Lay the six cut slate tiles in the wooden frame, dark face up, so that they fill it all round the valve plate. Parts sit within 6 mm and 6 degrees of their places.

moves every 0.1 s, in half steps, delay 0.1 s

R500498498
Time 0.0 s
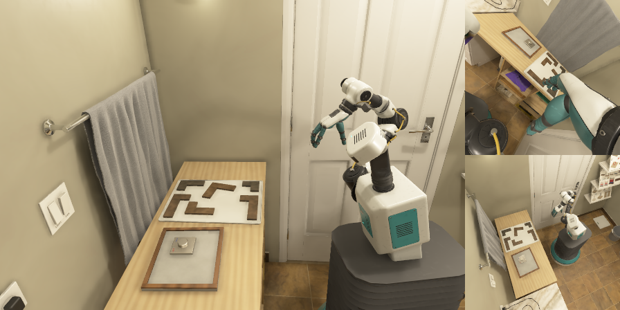C527 R587634530500600500400500494096t515488623i521606624m504606625r487607622l472604602e667627569

hold
Ri501500500r500489501l500498501
R502496496i502500500m501500500r500458494l502476507
Ri502500500m502500500r502437467l506446496
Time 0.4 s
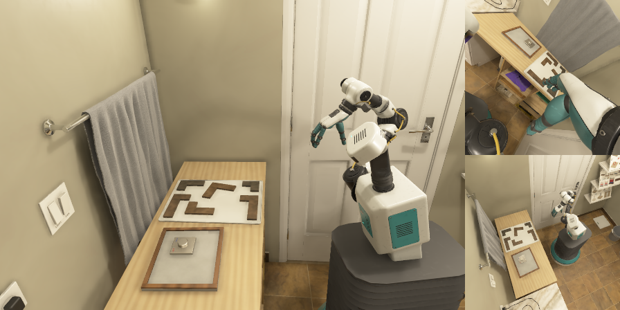C527 R587634530500600500400500494096t515488623i522605624m504606625r487599622l472602603e667627569

Rm502500500r503450448l507439468
Rl505462455
Rl501489465
R500498498l500500486
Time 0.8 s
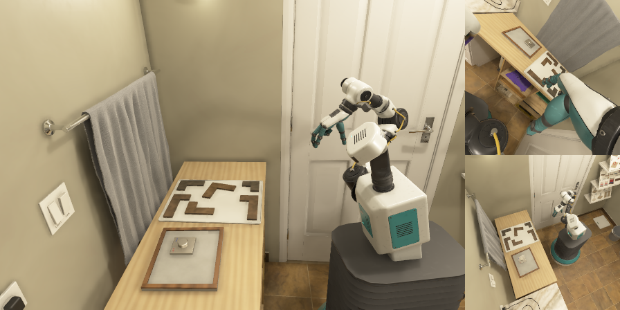C527 R587634530500600500400500494096t515488623i523606624m506606625r490539572l479537570e667627569

Rr500500498l501500496
R502494498r500501496l501501497
R504486498l500501497e500492506
R504476498e502480508
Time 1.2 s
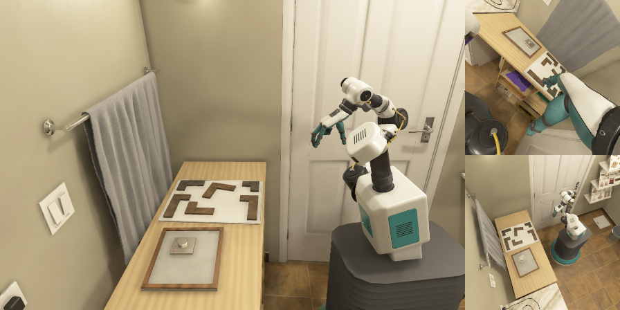C527 R587634530500600500400500494096t515488623i523606624m506606625r490540569l479538562e667627569

R504468498500500502500r500500499e505466512
R504462496e505456514
R504452496e507446512
R502446498e506442506
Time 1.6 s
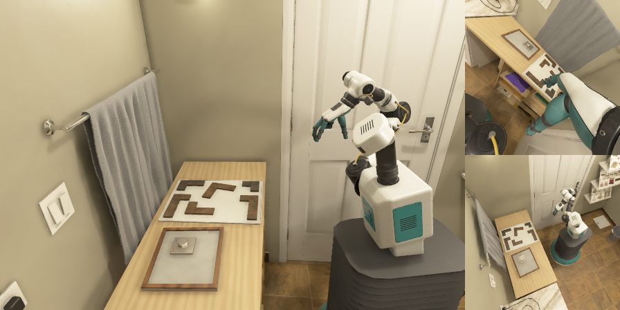C527 R588626530499600500400499494096t515488623i523606624m506606625r490540567l479539560e669620569

R500446498e506444504
R500452496e504448506
R500452496e504448508
R500454498e504448508
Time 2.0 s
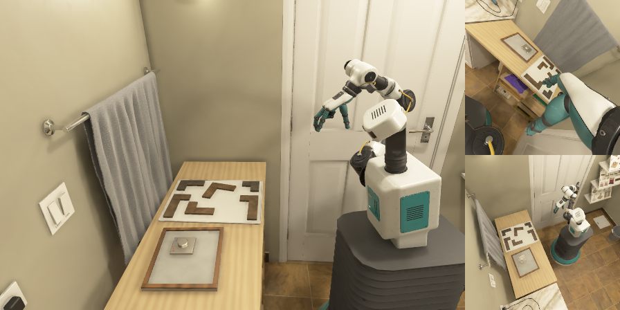C527 R588617530499600500400499494096t515488623i523606624m506606625r490540566l479539560e671607569

R498456498e502452510
R498462498e503456512
R498458496e502454508
R498456496e502452508
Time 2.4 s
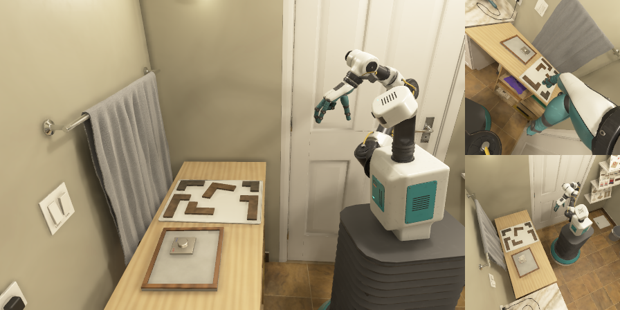C527 R588607530499600500400499494096t515488623i523606624m506606625r490540566l479539560e672596570

R498458496e502452510
R498456496e502452510
R498454498e502452506
R498454498e502454506
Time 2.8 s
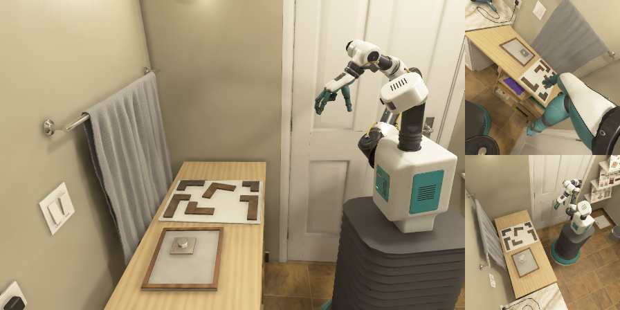C527 R588598530499600500400499494096t515488623i523606624m506606625r490540566l479539560e673585570

R496458496e500456508
R496458496e500454508
R496456496e500452506
R496456496e500454506
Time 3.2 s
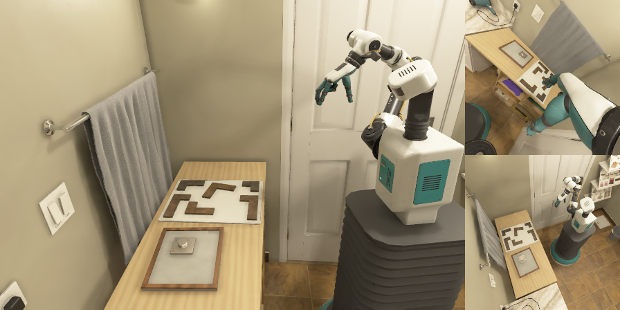C527 R588589530499600500400499494096t515488623i523606624m506606625r490540566l479539560e674575570

R496460496e498458508
R496460496e498458508
R496460498e498456508
R496456498e498454508
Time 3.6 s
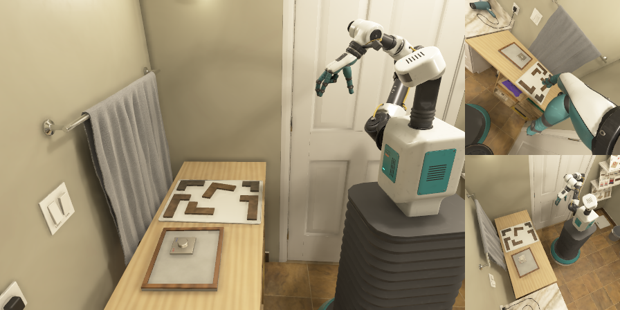C527 R588581530499600500400499494096t515488623i523606624m506606625r490540566l479539560e674565570

R496456496e498454506
R496456496e498454506
R496460496e496458510
R496468496500500498500e495462516
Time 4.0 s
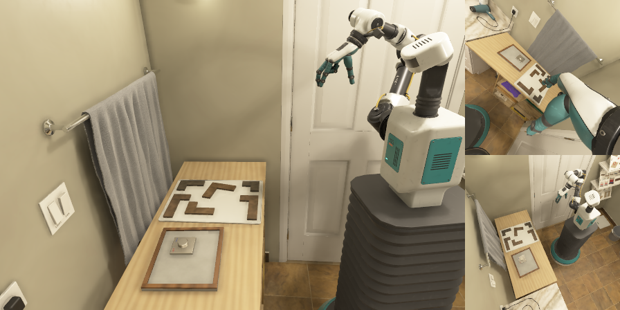C527 R588573530499600500400499494096t515488623i523606624m506606625r490540566l479539560e674554570

R496476496e495472514
R496486496e496486510
hold
hold
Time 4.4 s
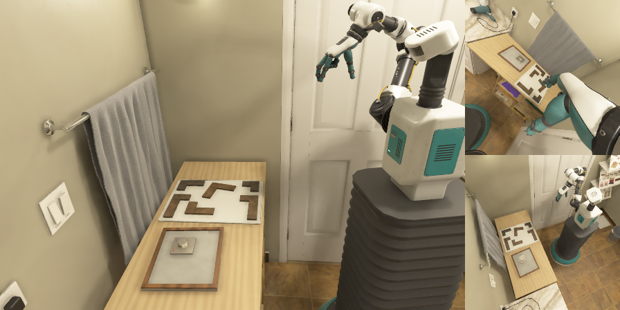C527 R587568530500600500400500494096t515488623i523606624m506606625r490540566l479539560e674547571

hold
hold
R492496496500500502500
R484498499
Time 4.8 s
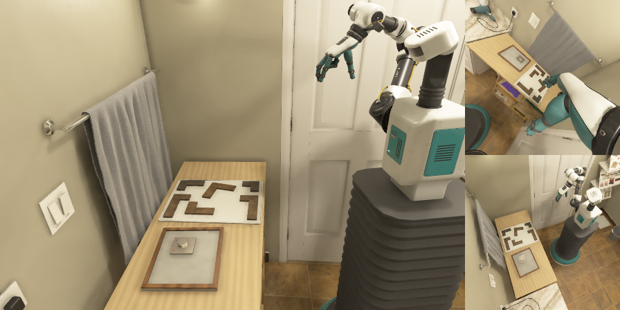C527 R587568530500600500400500494096t515488623i523606624m506606625r490540566l479539560e674547571

R474502499498500502500
R464504500496502504500
R456506498494502506500
R450508498492502508500
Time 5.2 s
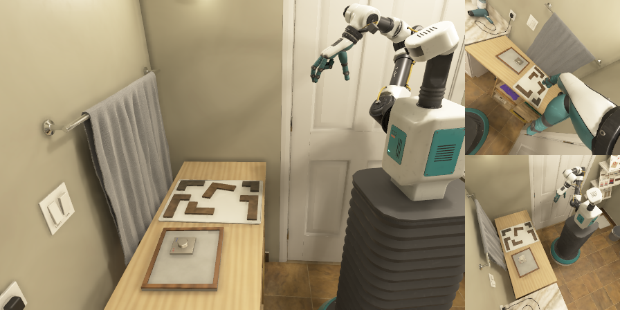C527 R582569531497600498400497495096t515488623i523606624m506606625r490540566l479539560e671547573

R446512499490500510500
R438516497490500510500
R432518495489502513500
R426522494487502513500
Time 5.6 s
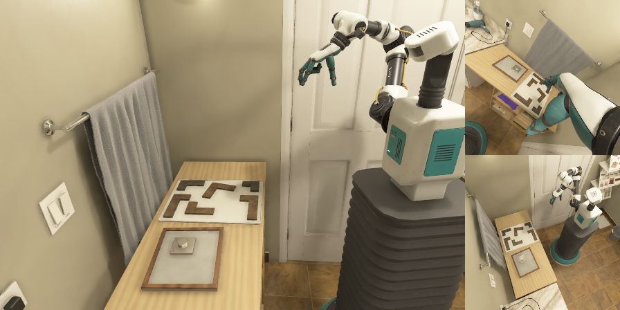C527 R569572531490599491401490496096t515488623i523606624m506606625r490540566l479539560e663547578

R424526492483500513500
R421528486481498513500
R429530475477496513500
R440528459469492512500
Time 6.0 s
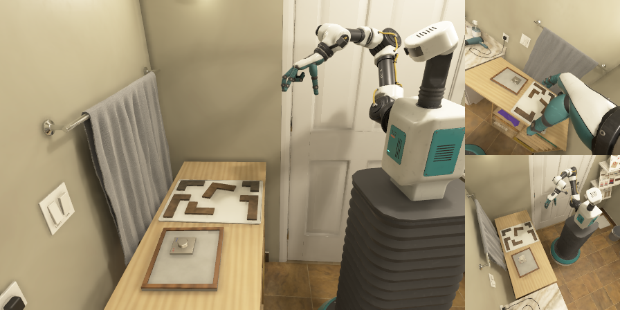C527 R553578529482596478402481497096t515488623i523606624m506606625r490540566l479539560e651549584

R453524444462486508500
R463518436456484504500
R469510433450486502500
R469504439448490502500
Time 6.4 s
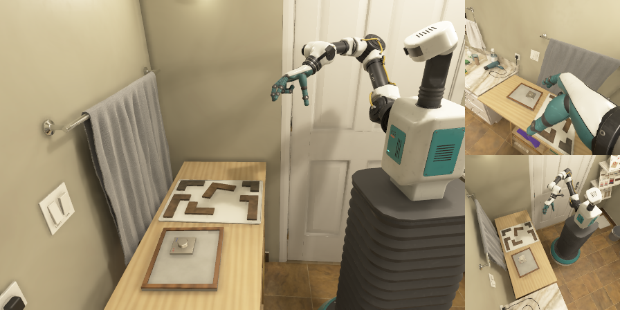C527 R544583517481585450403475494096t515488623i523606624m506606625r490540566l479539560e640555590

R468500449444494501500
R464498464442502499500
R459500478440508499500
R454502492440514497500
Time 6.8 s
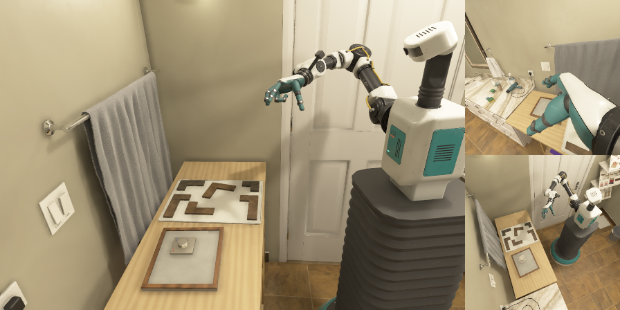C527 R537583507482558420403474503096t515488623i523606624m506606625r490540566l479539560e629564595

R446508511442522495500
R443520527443530491500
R440532545443536489500e479576517
R433542571443546483500
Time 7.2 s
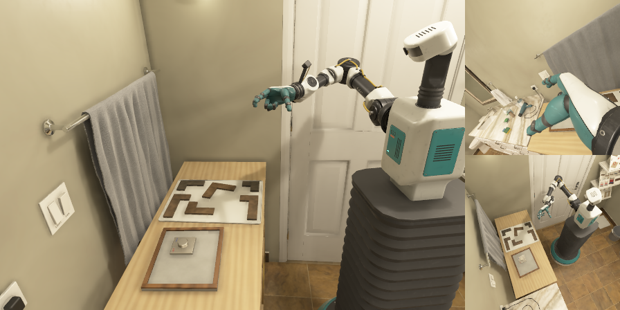C527 R527584509472526408404483524096t515488623i523606624m506606625r490540566l479539560e622578600

R425546608439556475500
R422546638434560469500
R429554650436560467500
R443574649440558465500
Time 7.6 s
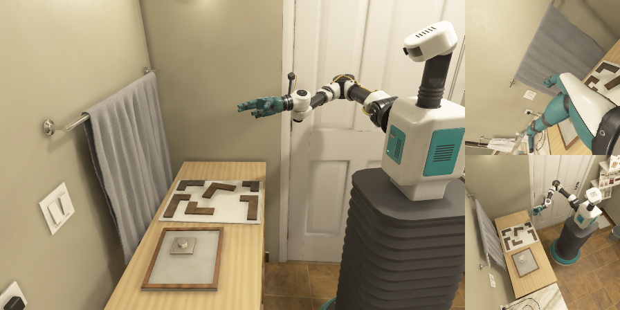C527 R509594536436490424424523561096t515488623i523606624m506606625r490540566l479539560e621596603

R459598644442556461500
R476622635442554457500
R496644622444552453500
R515660599448550450500
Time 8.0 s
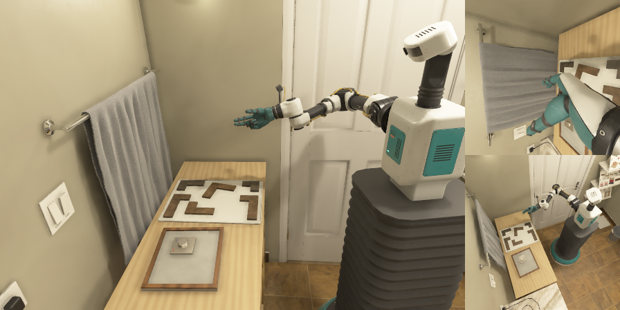C527 R501613564411487456458563566096t515488623i523606624m506606625r490540566l479539560e624612602

R532672579447546446500e516552489
R549676556449542444500e517556483
R562676531447538442500e517566479
R565662515442540449500e513564475
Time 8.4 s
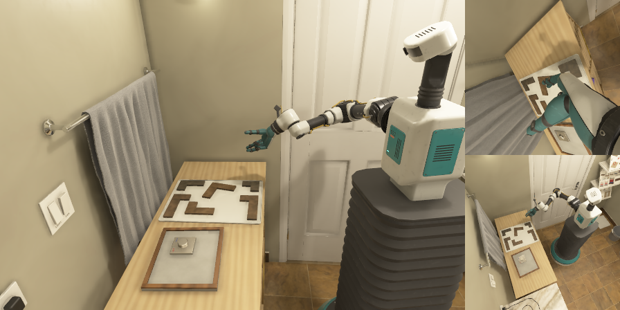C527 R509655585402517491513592537096t515488623i523606624m506606625r490540566l479539560e628626600

R546622504434552465500e503568470
R514574499431562481500
R490540494436564493500
R479524487442558497500
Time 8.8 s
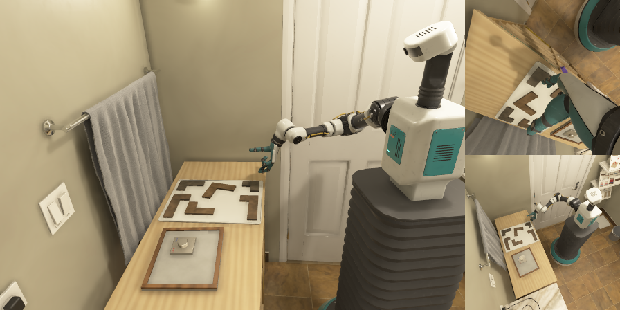C527 R516679587409539514536591480096t515488623i523606624m506606625r490540566l479539560e629641593

R477522479444554497500
R477518471446550495500
R476516463448546494500
R476514459452542492500
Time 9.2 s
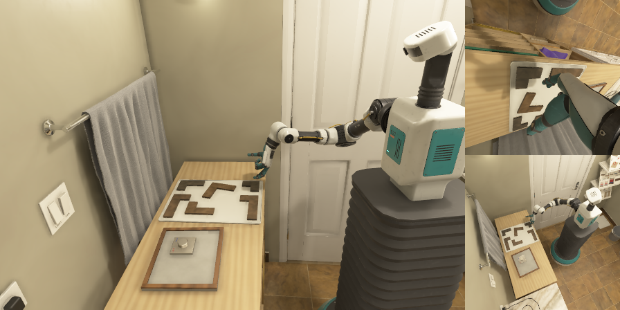C527 R512685583419551530521573435096t515488623i523606624m506606625r490540566l479539560e622651585

R476512455454536492500
R478508451456532492500
R478504451459528490500
R480500451463524490500
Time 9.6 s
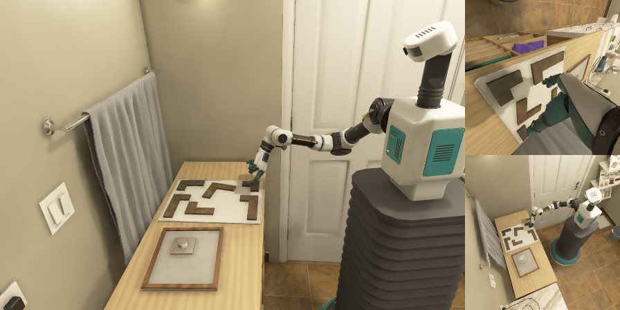C527 R507688573431566530504545411096t515488623i523606624m506606625r490540566l479539560e615658578

R480498453466520492500
R482498455470518491500
R486494461474516491500
R488494465478512491500
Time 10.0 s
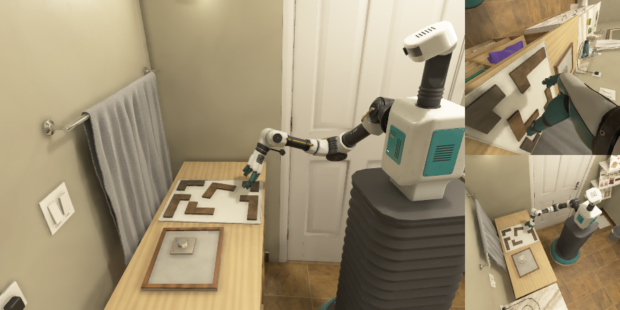C527 R503689565439575523494525403096t515488623i523606624m506606625r490540566l479539560e609661571

R490494468482510493500
R493494474486508495500
R495494480490504496500
R497494486494502498500
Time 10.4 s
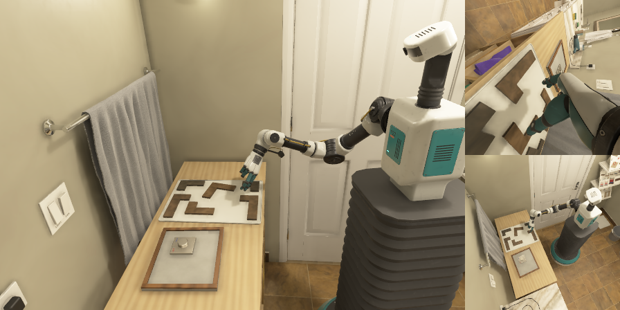C527 R501689558445582516487511401096t515488623i523606624m506606625r490540566l479539560e605662568

R500496492496502500500
hold
R502496500
hold
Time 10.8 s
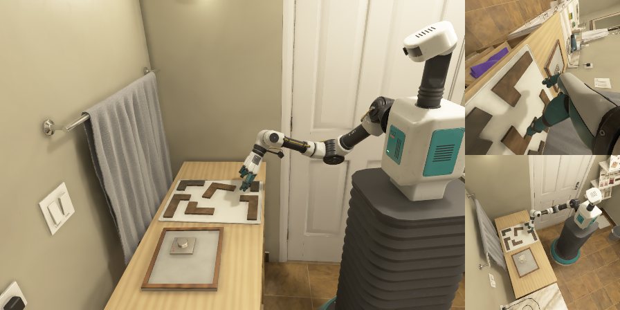C527 R500689557445583514486508401096t515488623i523606624m506606625r490540566l479539560e604663567

hold
hold
hold
R504494496
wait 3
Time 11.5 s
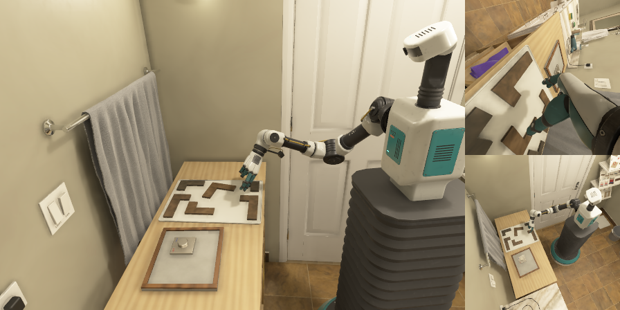C527 R501688557445582515486508401096t515488623i523606624m506606625r490540566l479539560e605662567

R500502498498500492500t500511501i500485501m500488500
R498508498495500484500
R496512500495500478500t500514501i500488500m500488500
R494518500495500474500t500512500m500489500
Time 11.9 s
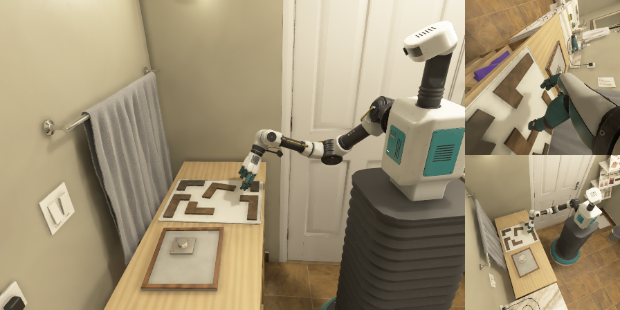C527 R501690557450586513486507401083t515497624i523593626m506597625r490540566l479539560e602662566

R494522500493500470500t500505500i501495500m500495500
R496524500492500468500t500504500m500495500
R496526502492500468500t500504500i500497500m500498500r500500499
R496528500492500468500t500512500i499495500m500495499r500500497l500501498
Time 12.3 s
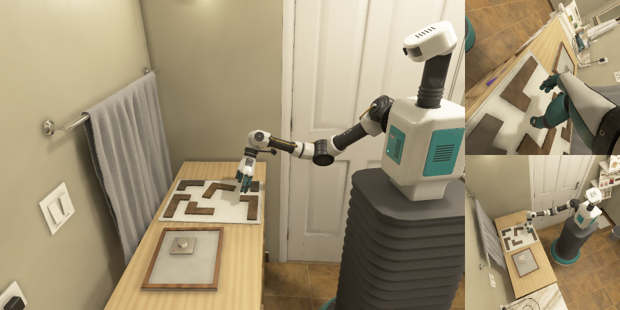C527 R500695557469595508488505401066t515506624i524586625m506588625r490540566l479539560e591659560

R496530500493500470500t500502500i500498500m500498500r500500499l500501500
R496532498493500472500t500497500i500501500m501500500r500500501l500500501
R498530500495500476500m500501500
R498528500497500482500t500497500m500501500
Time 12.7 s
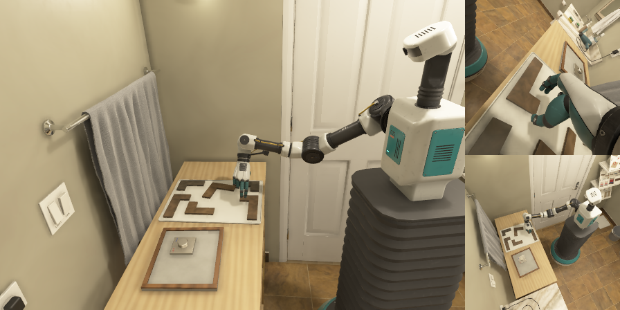C527 R499704557493600501489501401060t515510625i524585625m507585625r490540566l478539560e577651553

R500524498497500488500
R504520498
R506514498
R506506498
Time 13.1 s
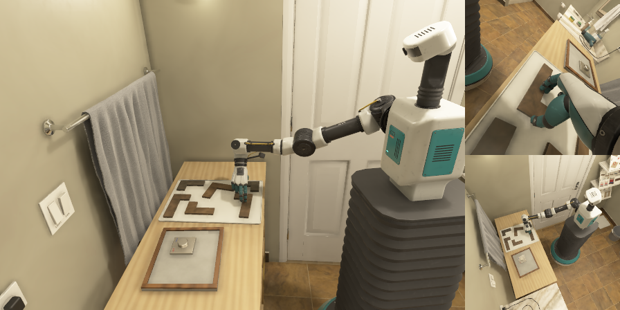C527 R499709557500600499489499401063t515508625i524586625m506586625r490540566l478539560e567640549

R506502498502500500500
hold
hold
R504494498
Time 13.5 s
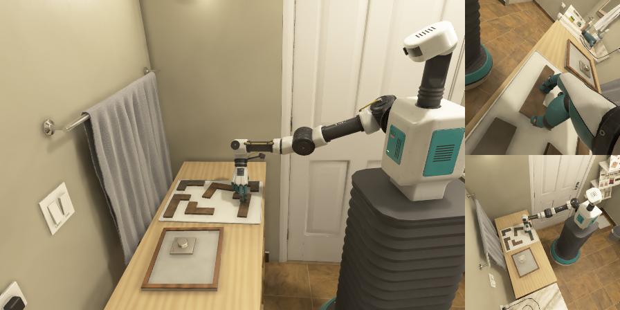C527 R499709557500600499489499401062t515508625i523585625m506585625r490540566l478539560e566638549

R506484498
R506474498m500501501
R506468498
R504476498
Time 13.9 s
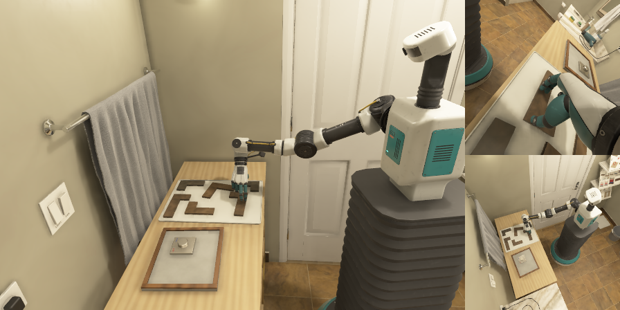C527 R499707557500600500489500401063t515508625i524586625m506586626r490540566l478539560e569642550

Rm500499500
hold
hold
R504486498
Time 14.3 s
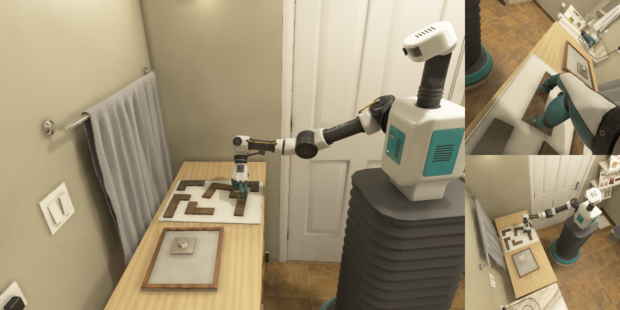C527 R499705557500600500489500401063t515508625i524586625m506586626r490540566l478539560e570643550

R504476498
R504466498500506502500
R504460496500514506500
R504464496502526510500
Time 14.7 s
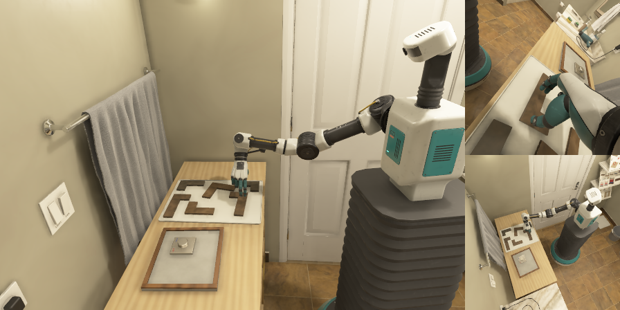C527 R499700557499600500486500401063t515508625i524586625m506586626r490540566l478539560e572645551

R502472494501538514500
R502484492499546518500
R501492488497550520500
R501496488497552520500
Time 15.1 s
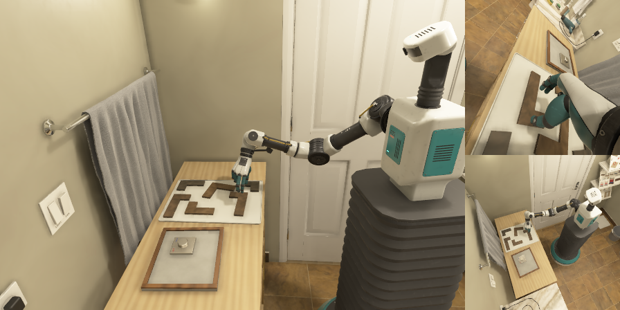C527 R499696556488599503459498409063t515508625i524586625m506586626r490540566l478539560e585656557

R502498490495552522500
R502498490493552522500
R502498490491552522500
R499498488489550523500
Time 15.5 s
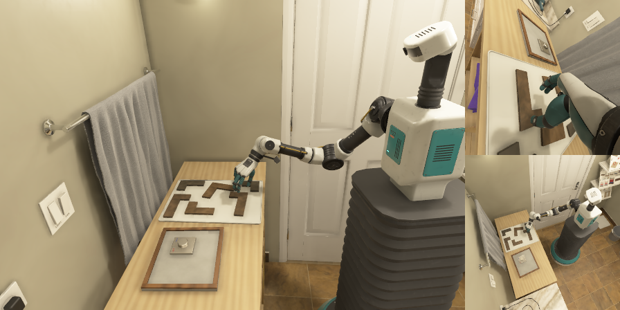C527 R498695555475597506429485431063t515508625i524586625m506586626r490540566l478539560e601666560

R499500488487550525500
R499500488485550525500
R502500490485550525500
R500506490483550525500
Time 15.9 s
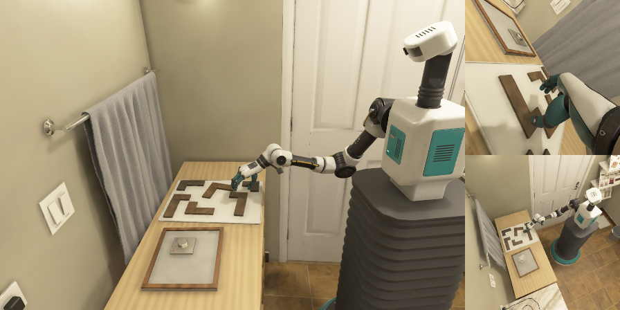C527 R497695553461592507413466463063t515508625i524586625m506586626r490540566l478539560e613673555

R500514490481548525500
R500524492481544523500
R500530492483540521500
R500528492487530517500
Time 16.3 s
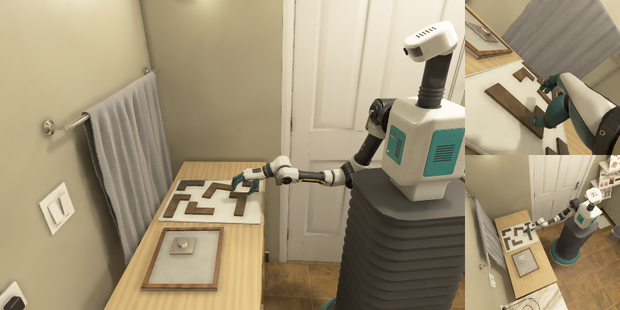C527 R497699552449585510414449498063t515508625i524586625m506586626r490540566l478539560e620679542

R500522492490520510500
R500512496496510506500
hold
hold
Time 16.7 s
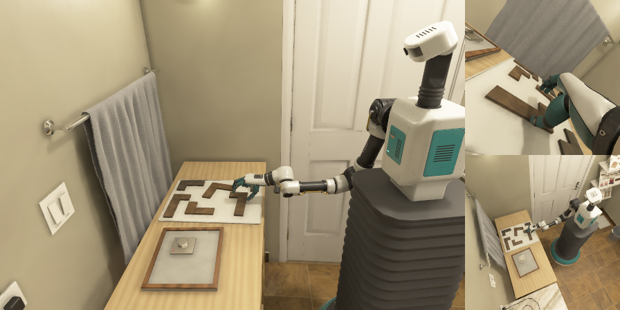C527 R496703551444582512419443512063t515508625i524586625m506586626r490540566l478539560e622681535

hold
R500498500497500486500
R496500500493502472500
R492502498492500460500
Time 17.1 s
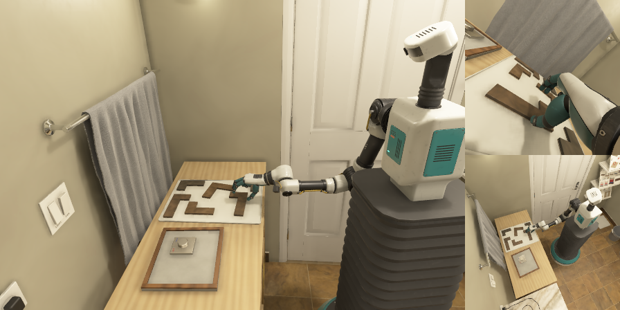C527 R496703551449585511416448513063t515508625i524586625m506586626r490540566l478539560e621681535

R492506498492500452500
R492508498490500450500
R494510498490500452500
R494510498490500458500
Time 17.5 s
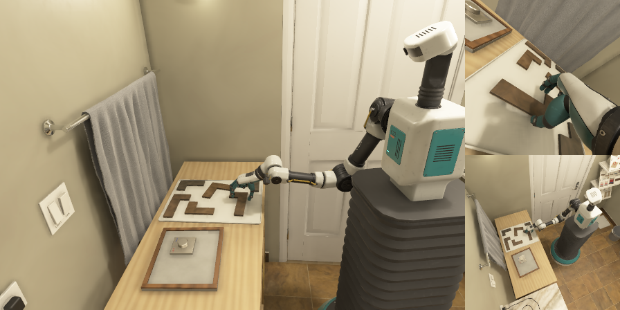C527 R496706551480598504403479516063t515508625i524586625m506586626r490540566l478539560e609678535

R496510500492500466500
R498514500497500478500
R502514500
R504508498
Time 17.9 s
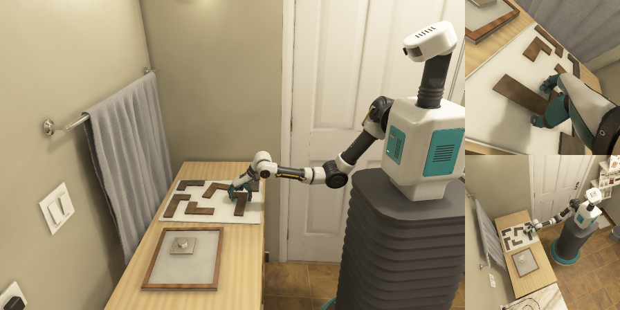C527 R495710551501600500401501516063t515508625i524586625m506586626r490540566l478539560e597673535

hold
hold
hold
R500498498
R500502498
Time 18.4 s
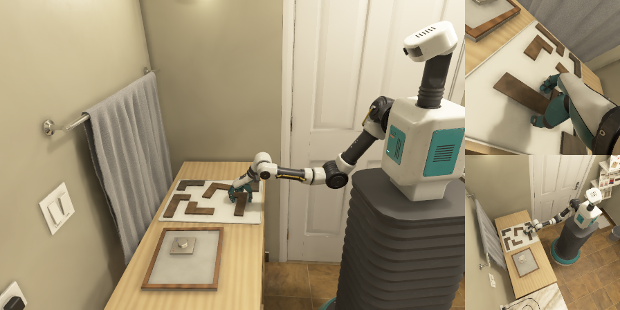C527 R496711551501600500401501516063t515508625i524586625m506586626r490540566l478539560e597673535

R502504498
R502504498
R504504498
R502496498
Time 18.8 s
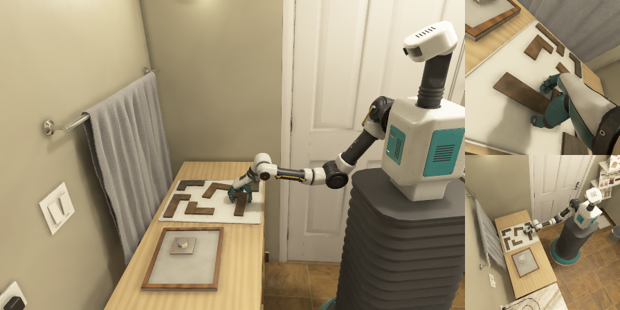C527 R495712551500600500401500516063t515508625i524586625m506585626r490540566l478539560e597673535

Rm500501500
hold
hold
hold
